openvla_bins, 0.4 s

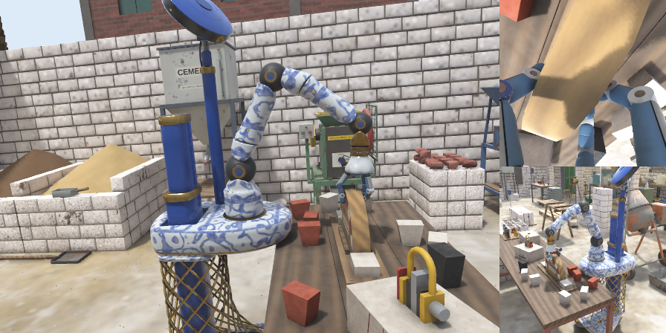R 364 110 1168, 3 99 17, 99 -1 -15, 34, tips 0 -51 147, 8 10 138, -6 10 137. Base. Camera 524, -8 -98 -19

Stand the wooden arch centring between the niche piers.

128 131 129 128 128 128 140 128 123 127 141 133 132 114 133 133 128 128 128
